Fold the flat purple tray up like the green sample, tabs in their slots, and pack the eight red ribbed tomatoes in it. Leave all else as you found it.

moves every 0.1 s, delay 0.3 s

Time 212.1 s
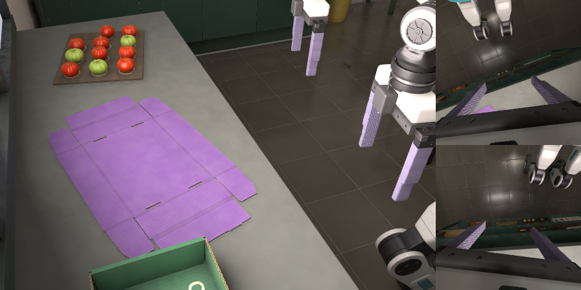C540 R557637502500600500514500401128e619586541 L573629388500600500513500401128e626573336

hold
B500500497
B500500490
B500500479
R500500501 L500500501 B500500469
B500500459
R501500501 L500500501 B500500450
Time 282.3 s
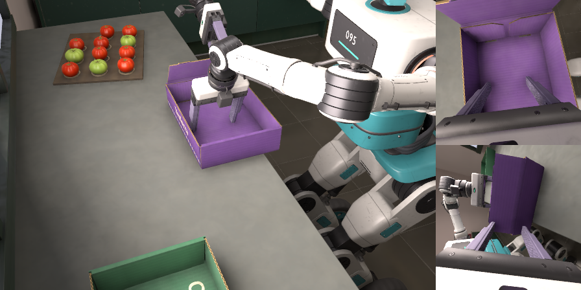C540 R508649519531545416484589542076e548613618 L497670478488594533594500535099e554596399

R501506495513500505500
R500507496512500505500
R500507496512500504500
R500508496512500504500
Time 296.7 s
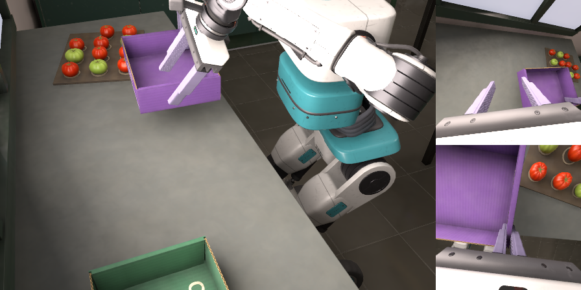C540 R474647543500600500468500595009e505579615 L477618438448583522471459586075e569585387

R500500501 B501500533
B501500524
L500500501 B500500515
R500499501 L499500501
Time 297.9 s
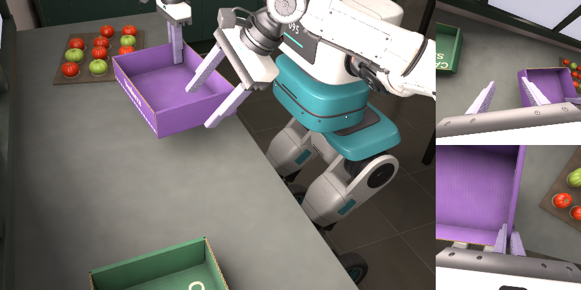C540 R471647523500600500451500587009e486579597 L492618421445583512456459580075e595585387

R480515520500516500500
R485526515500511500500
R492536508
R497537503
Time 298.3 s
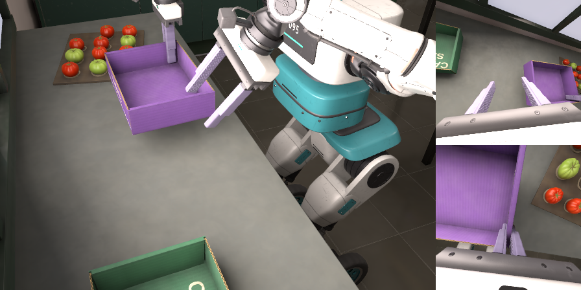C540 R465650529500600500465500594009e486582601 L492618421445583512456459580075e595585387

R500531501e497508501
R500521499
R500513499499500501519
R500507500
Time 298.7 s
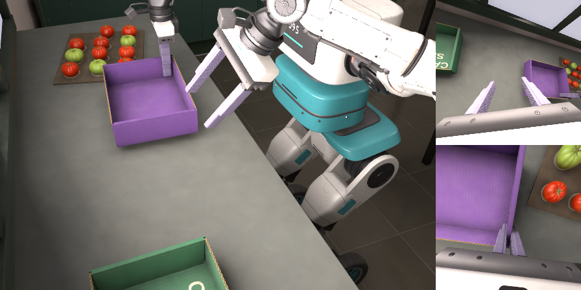C540 R462665533501600500471500596009e485588603 L492618420445583512456459580075e595585387

R501504501
R501504501501500499500
hold
hold
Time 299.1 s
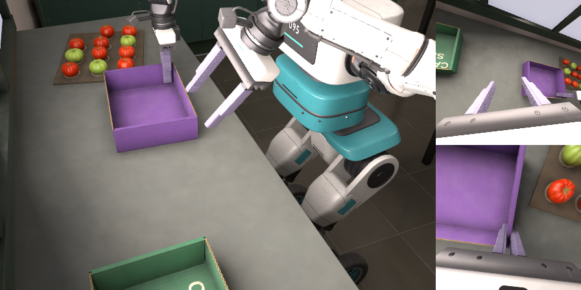C540 R462668532499600499472500596009e484589604 L492618421445583512456459580075e595585387

hold
hold
R500488500
R500475500500500500504
R499462500
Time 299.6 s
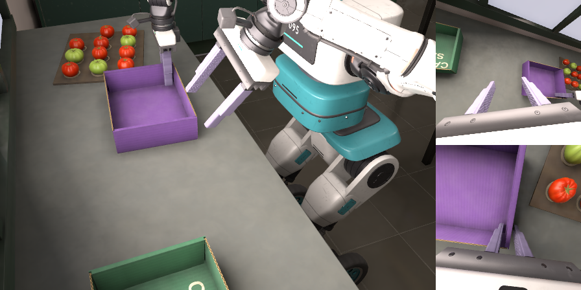C540 R462670532500600500472500596028e484589603 L492618421445583512456459580075e595585387

R497456502500500500509
R485461510500502502500
R471473519500504505505e508494509
R460488525499505508500e508500512
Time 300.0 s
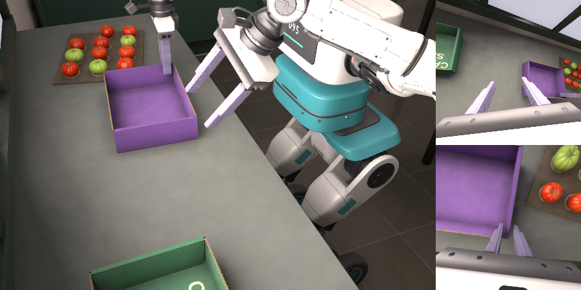C540 R462657532500600500472500596029e486586604 L492618421445583512456459580075e595585387

R456498528499506509505
R454503530500506509500
R454503530500506509504
R454503530500506509500
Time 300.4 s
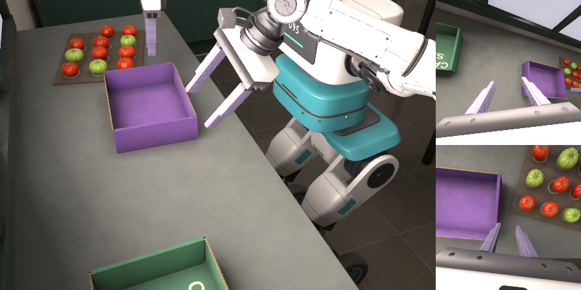C540 R448648541491600499478499597047e489584607 L492618420445583512456459580075e595585387

R454503530499506510505
R454503529499506510500e502506507
R454502529500506510505e500504503
R454502529500506510500e498505501
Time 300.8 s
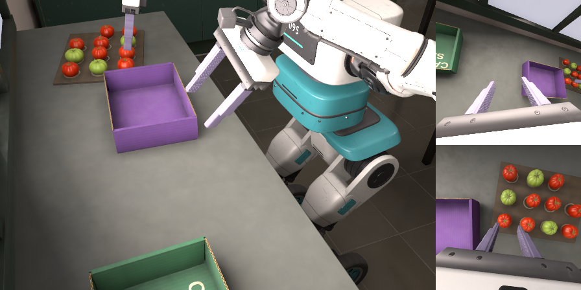C540 R428649554478598500487498599056e490589612 L492618421445583512456459580075e595585387

R454502530499506510505e497506500
R454502530499506510500
R454502530499506509500
R454501529500506509500
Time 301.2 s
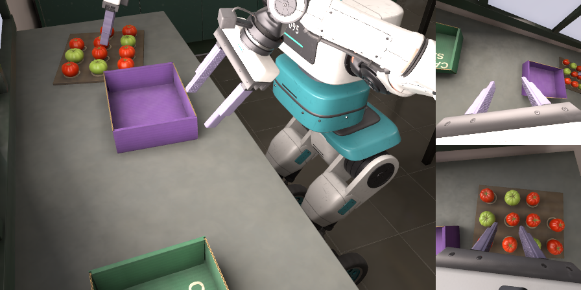C540 R408650567465594501496498600066e490591613 L492618420445583512456459580075e595585387

R456501528500506510500
R464501522500505509500
R474500517499504506503
R486499508
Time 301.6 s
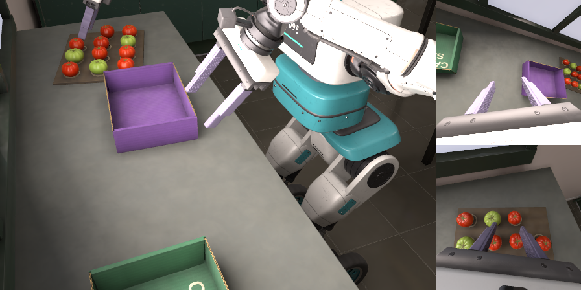C540 R388651580454589504506499600066e487594611 L492618421445583512456459580075e595585387

R495500501500500502500
hold
hold
hold
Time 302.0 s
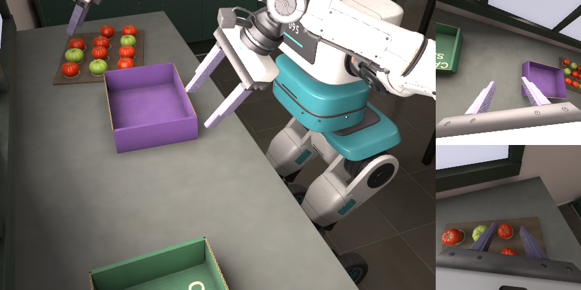C540 R379651586448585505510500599069e484596608 L492618421445583512456459580075e595585387

hold
R500508499
R499517498
R498526498
R498529498500500500497
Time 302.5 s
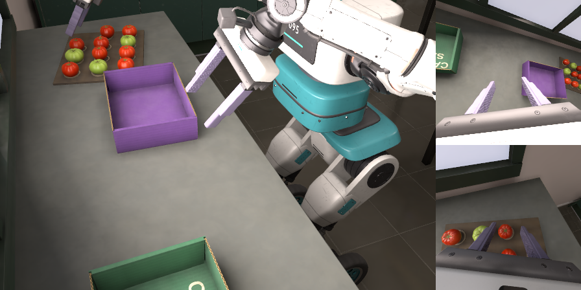C540 R378651586447585505510500600069e485596609 L492618421445583512456459580075e595585387

R499526498
R499520498e497503497
R499511499
hold
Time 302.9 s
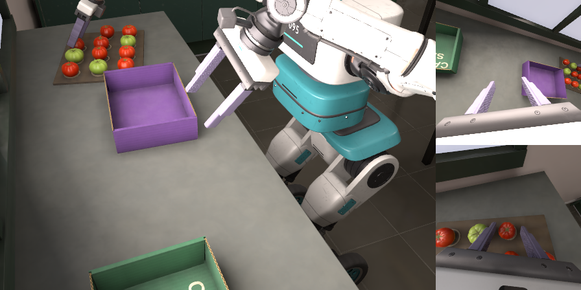C540 R378662585447585505510500599069e484600609 L492618421445583512456459580075e595585387

R501500500
R501500500500500500480
R500500500
hold
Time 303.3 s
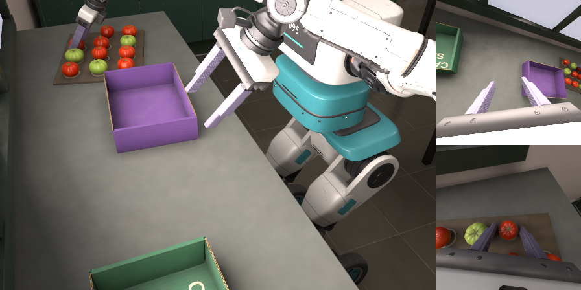C540 R377666584447585505510500600066e483601608 L492618421445583512456459580075e595585387

hold
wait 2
R500489500
R500476499
R502462496
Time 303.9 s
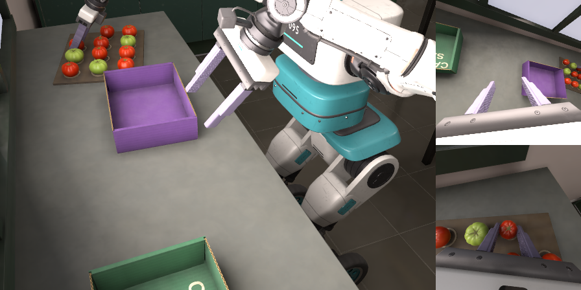C540 R378666584447585505510500600047e483601608 L492618421445583512456459580075e595585387

R506456491
R513465476500496499500
R520480461501492498500
R524492454501491498500
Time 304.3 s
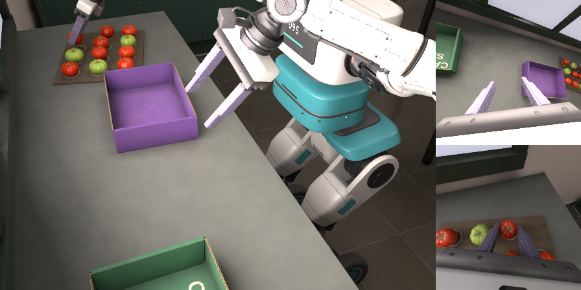C540 R378657584447585505510500600047e484598608 L492618421445583512456459580075e595585387

R525497452500491498500e501491497
R525500452500491498500e500491494
R526500452500491498500e498492492
R526500452500491498500e497493490
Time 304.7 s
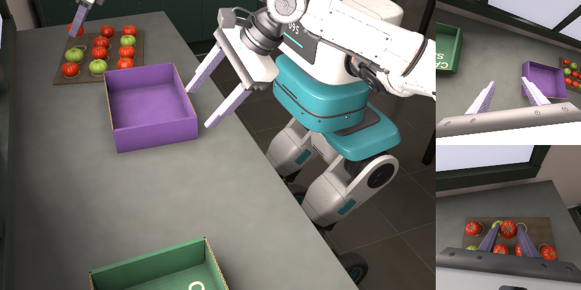C540 R386646569448586501501499600047e485593607 L492618421445583512456459580075e595585387

R525499452500491498500e496492487
R525500453500491498500
R526499453500491498500
R526500452501491498500
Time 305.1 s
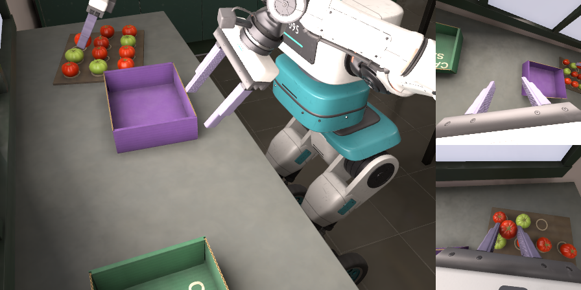C540 R397646548451587495487499599047e485589604 L492618421445583512456459580075e595585387

R526499452501491498500
R526500452500491498500e496491477
R526499453500491498500
R526499453500491498500
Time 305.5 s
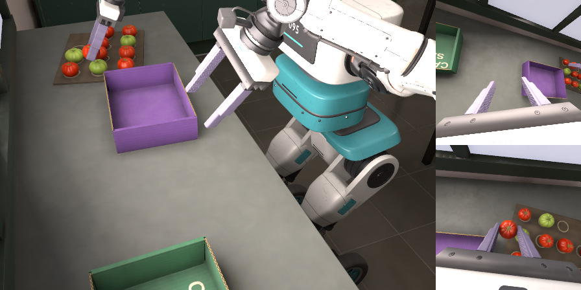C540 R408646528454588489474498597047e482586597 L492618421445583512455459580075e595585387

R526499452500491498500
R526499452500491499500
R526499453500491499500
R526499453500491498500e499495468
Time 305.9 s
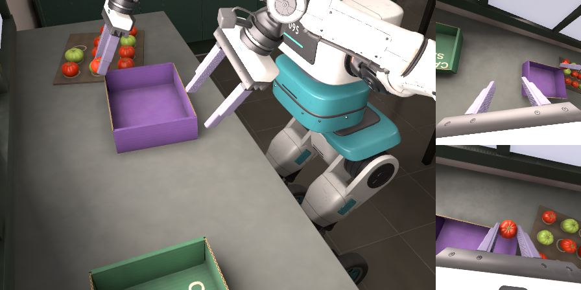C540 R420646507458589484461498592047e480583586 L492618421445583512455459580075e595585387

R525499452500491498500e500497466
R525500452500491498500e501499466
R525506456500491498500e501503467
R518521468499493499500e499508477
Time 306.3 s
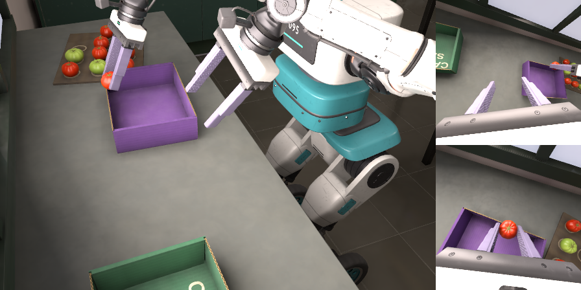C540 R432646486463591479449499586047e479581572 L492618421445583512456459580075e595585387

R510538481e495514486
R504542492500499500500
R501536498
R500526501
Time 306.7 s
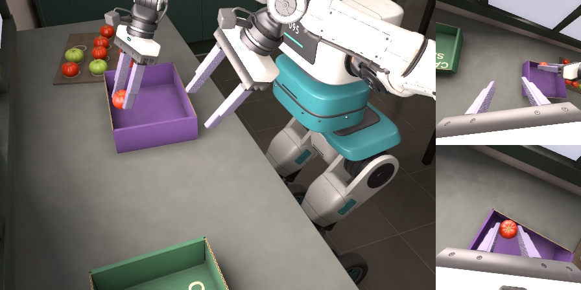C540 R442650468468591475439500579047e479582558 L492618420445583512455459580075e595585387

R500517501499500500512
R500509500
hold
hold
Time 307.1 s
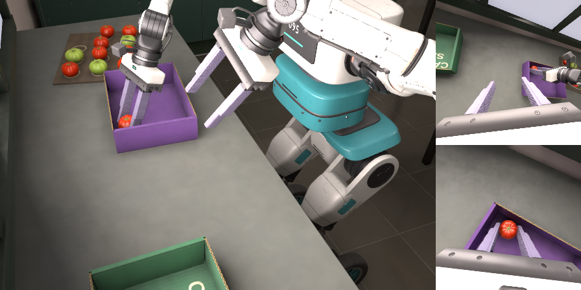C540 R443665466468592475438500579047e477588555 L492618421445583512456459580075e595585387

hold
hold
hold
hold
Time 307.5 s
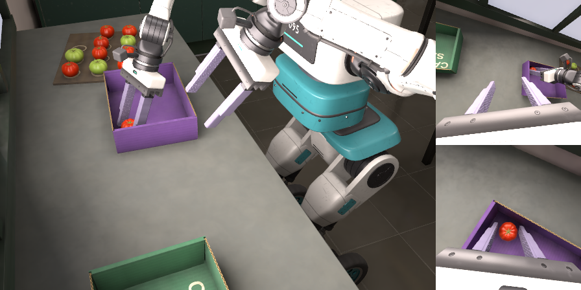C540 R443667466468591475438500579059e476589555 L492618421445583512456459580075e595585387

R500487501
R499473501
R498459502
R495453506
R484464521500504500500
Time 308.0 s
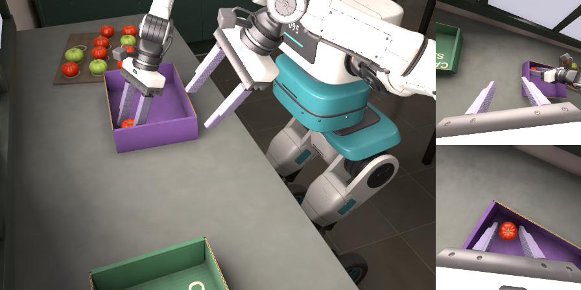C540 R443666466468591475438500579059e477589556 L492618420445583512456459580075e595585387

R473483536500507500503
R467496543500509500500
R466501545501509500500e499502527
R465503545501509500500e500502525
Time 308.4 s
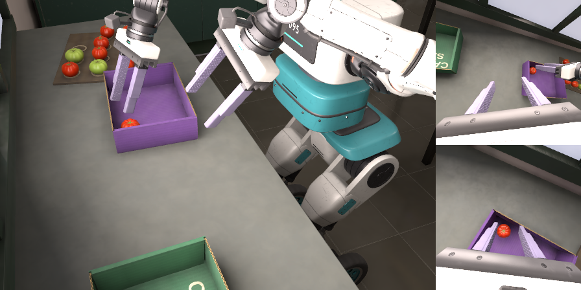C540 R439648470467591475440500580059e479583560 L492618420445583512456459580075e595585387

R465503545500509500500
R466504546500509500500
R466504546500508500504
R465503545500509500500
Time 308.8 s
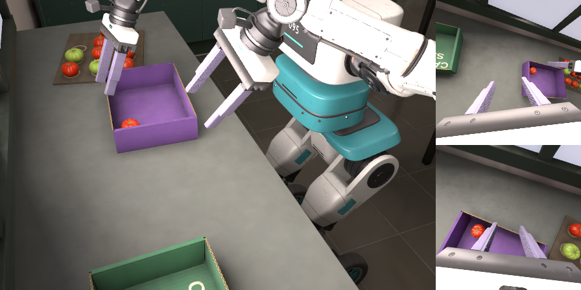C540 R425647489465591480451500587062e478584572 L492618420445583512456459580075e595585387

R465503545501509500500
R466503545501509501500
R466503545500509501500
R466503545500509500500e500506506
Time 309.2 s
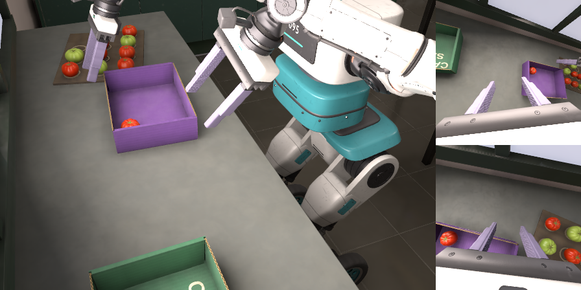C540 R407649512463592485464501593066e477588583 L492618421445583512456459580075e595585387

R467503544501508500500
R473502536501507501500
R480502526500505501500
R489500514
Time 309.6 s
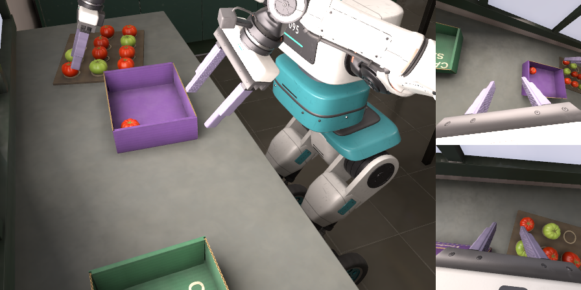C540 R392650531461592490477501597066e477592586 L492618421445583512456459580075e595585387

R497500504500501500500
hold
hold
R499508500
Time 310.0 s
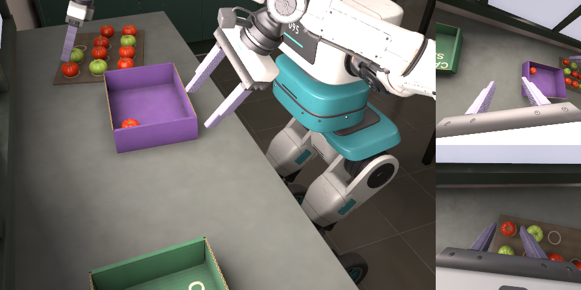C540 R385651541460591492483500598066e476593586 L492618421445583512456459580075e595585387

R498517500
R498526501
R498528501
R498526501
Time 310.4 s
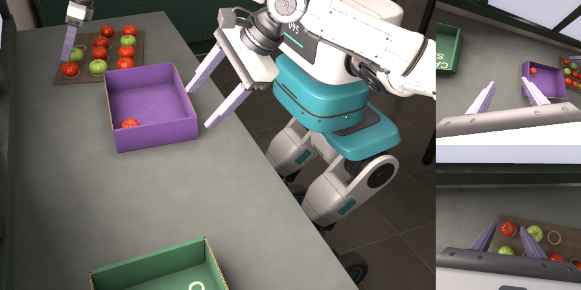C540 R385652541460591493483500599066e476594586 L492618421445583512456459580075e595585387

R498521501
R499511501
R500504501
hold
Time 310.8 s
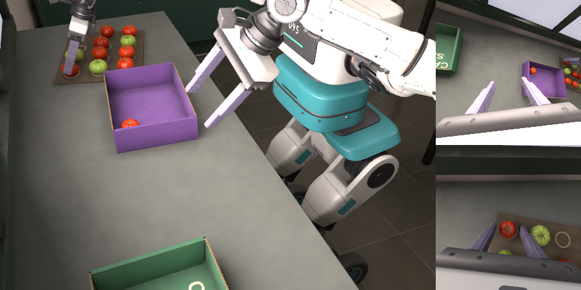C540 R384664541460591493483500599066e475599586 L492618421445583512456459580075e595585387

R500500500500500500480
hold
hold
hold
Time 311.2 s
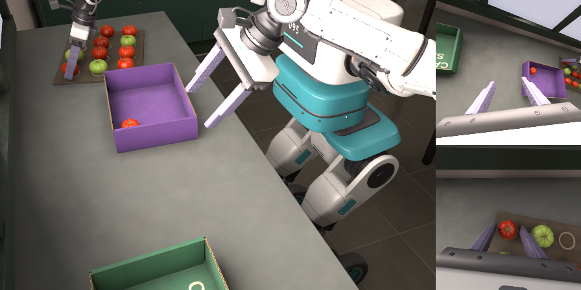C540 R384667541460591493483500599066e474600587 L492618421445583512456459580075e595585387

hold
hold
R500488500
R501475499
R503461496
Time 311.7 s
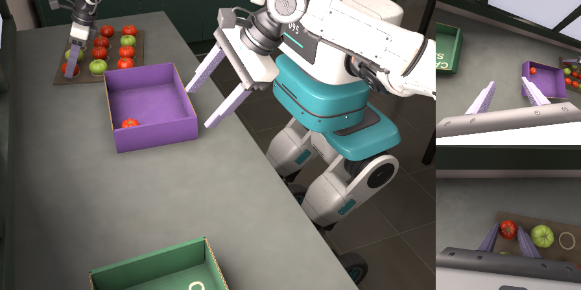C540 R384667541460591493483500599049e474600586 L492618421445583512456459580075e595585387

R508456492
R519466480501496499500
R530482468502491497500e506483497
R535493462502489497500
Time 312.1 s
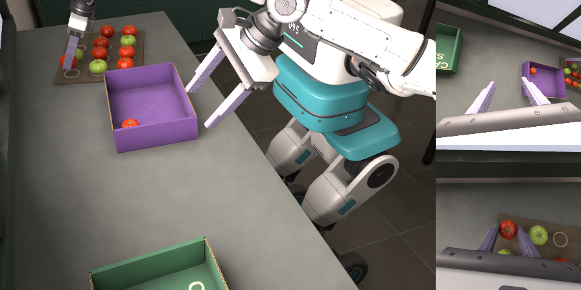C540 R385657541460591493483500599049e475596586 L492618421445583512456459580075e595585387

R537497461501490497500
R538498460501491497500
R538499460501491497500
R537499460501490497500
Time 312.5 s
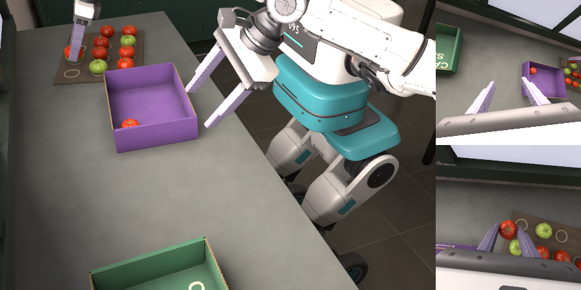C540 R396647529463593491473499596049e477589585 L492618420445583512456459580075e595585387

R537499461500490497500
R537499461501490497500
R538499461501490497500e501492480
R538500461501490496500e502492478
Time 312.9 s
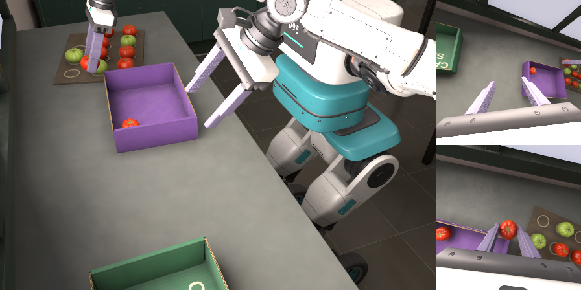C540 R412646512468594487459498591049e478586581 L492618421445583512456459580075e595585387

R535504463501491497500
R526520472500494498500
R515537484500496498500
R506542494
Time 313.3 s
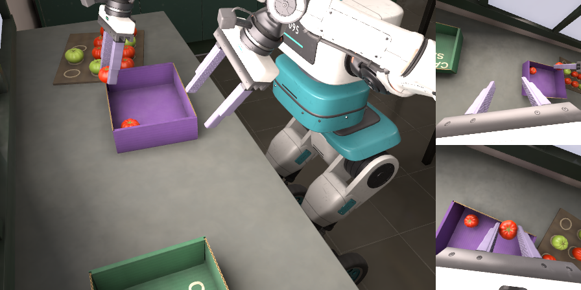C540 R429646495475596485446499584049e478583573 L492618420445583512455459580075e595585387

R502537498
R500526500
R499517500500500501512
R500509500
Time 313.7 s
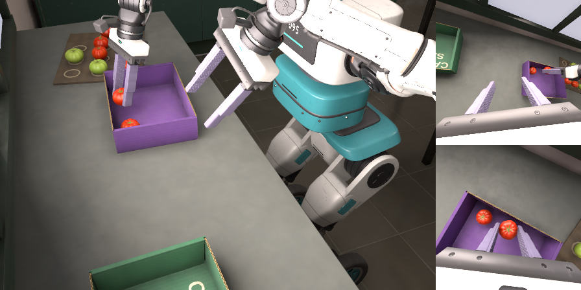C540 R437659486478596484440500580049e476587568 L492618421445583512456459580075e595585387

R500502500500500500500
hold
hold
hold
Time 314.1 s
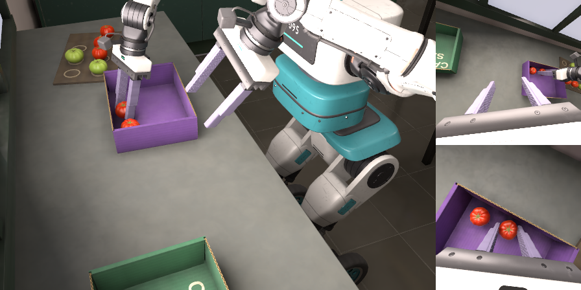C540 R437668486478596484440499580049e475591568 L492618421445583512456459580075e595585387

hold
hold
R500488500
R500474501
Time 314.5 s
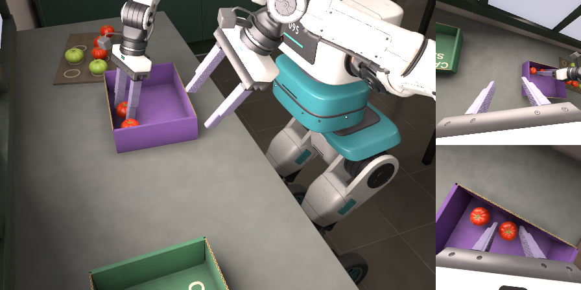C540 R437667486478596484440500580061e475591568 L492618421445583512456459580075e595585387

R500460503
R498454507500501500500
R493464523500505500500e508484518
R488481541500509500500e506490530
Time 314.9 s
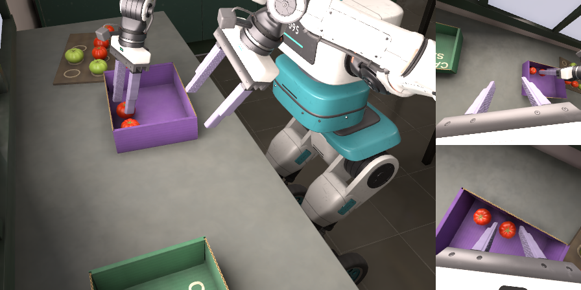C540 R437657487478596484440500580061e476587569 L492618421445583512456459580075e595585387

R485495551500511499500e505498537
R483500553500512499500e506502537
R484503553500512500500
R484502553500511500503
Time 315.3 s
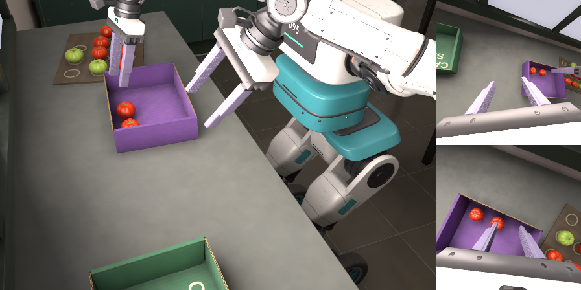C540 R433647499476596486448500585061e479582576 L492618421445583512456459580075e595585387

R484502554501511500500
R484502554501511500500
R484503553501511500500
R484503553500511500500e510506525
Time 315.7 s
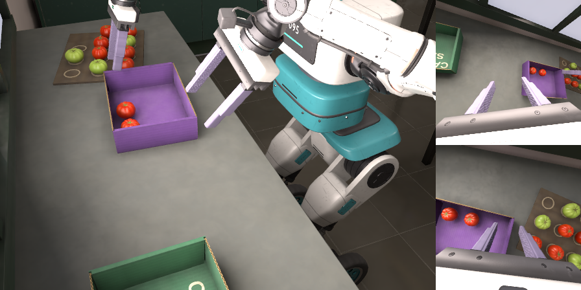C540 R426648522474596489464501593063e481585592 L492618421445583512456459580075e595585387

R484502554500512500500
R484501554501512500500
R484503553501511500500
R484502553500511500500
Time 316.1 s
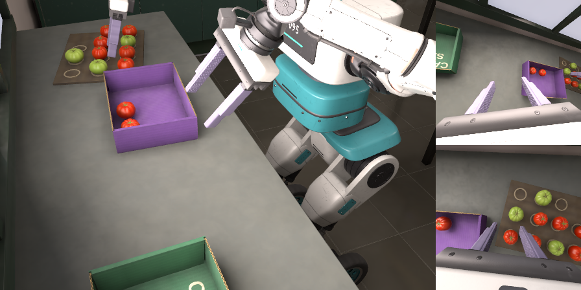C540 R418649549473596494482501598064e487589608 L492618421445583512456459580075e595585387

R484502554500511500500
R484502554501512500504e507504510
R484503553501512500500
R484501552501511500500
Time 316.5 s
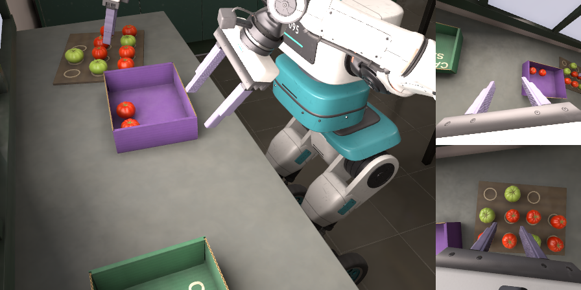C540 R412650569473596498497501600064e490592614 L492618421445583512456459580075e595585387

R485502553501511500500
R485502551501511501500
R487502543500509501500
R491501531500507500500
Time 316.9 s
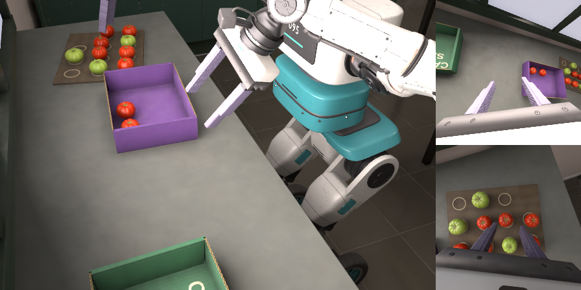C540 R405651592473596504514500599068e492595618 L492618421445583512456459580075e595585387

R495500516
hold
R500500500501500501500
hold
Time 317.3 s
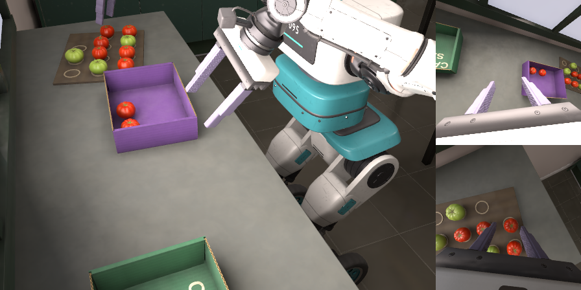C540 R400651609474596506526501596068e491597617 L492618421445583512456459580075e595585387

R500500500
R499501500
R499508503500501500500
R498516506
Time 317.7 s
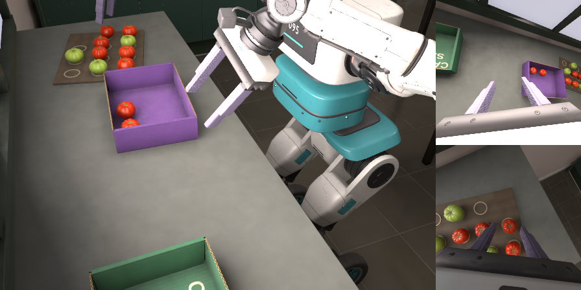C540 R400651609473596507526500596068e491597618 L492618421445583512456459580075e595585387

R498525506
R499529503
R500526501
R500521500
